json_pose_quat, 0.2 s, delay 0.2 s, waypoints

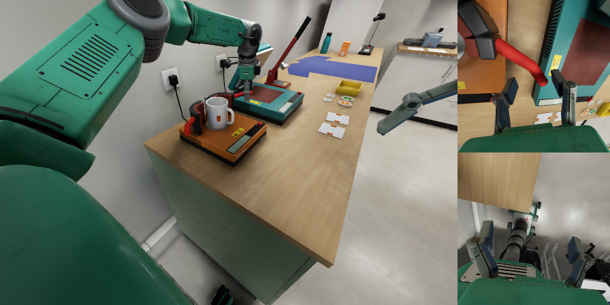R 400 -71 285, 0 0 -100, 0 -100 0, 116. L 723 401 141, 26 4 -96, 89 39 26, 61. Camera 113 52 419, 60 45 -66, 60 -80 0
{"right": {"position": [0.400, -0.071, 0.285], "rotation": [0.001, 1.000, 0.000, -0.001], "gripper": 0.116}, "left": {"position": [0.723, 0.401, 0.141], "rotation": [0.098, 0.545, 0.828, 0.090], "gripper": 0.061}}

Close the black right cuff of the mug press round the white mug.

{"right": {"position": [0.399, -0.071, 0.286], "rotation": [0.000, 1.000, 0.000, 0.000]}, "left": {"position": [0.669, 0.357, 0.123], "rotation": [0.100, 0.613, 0.778, 0.095]}}
